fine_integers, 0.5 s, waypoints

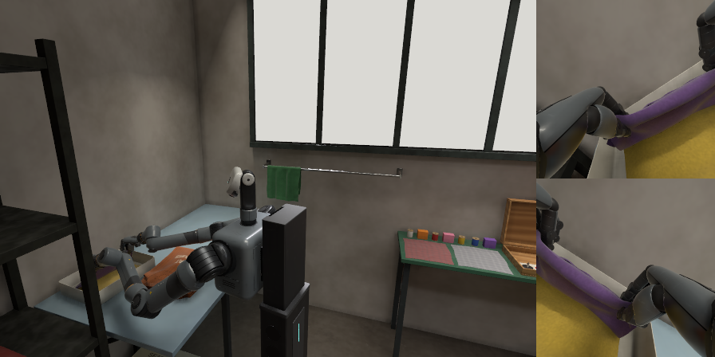R 831 40 889, 37 20 -91, 91 14 40, 4, tips 15 34 124, 24 53 125, 6 55 125, -13 47 120. L 806 225 892, 41 -1 -91, -90 -14 -41, 8, tips 12 -43 124, 24 -58 127, 6 -78 124, -14 -59 121. Base. Camera -556 883 1680, 49 -83 -26, -86 -50 -1
83146,4041,88858,18722,22449,6009,357,1527,3351,12439,2395,5257,12549,560,5459,12530,-1255,4660,11976,80617,22521,89241,-21338,18644,-4726,844,1181,-4281,12422,2439,-5773,12682,560,-7776,12383,-1363,-5877,12052,0,0,0

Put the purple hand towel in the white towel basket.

80301,3536,86796,19366,23010,5018,0,1954,5965,11459,2308,3809,11889,560,4646,12170,-1283,4570,11980,77706,22065,87102,-22052,19141,-3789,0,1874,-6798,11485,2262,-3631,11940,560,-7767,12385,-1380,-5909,12041,-3,0,-2
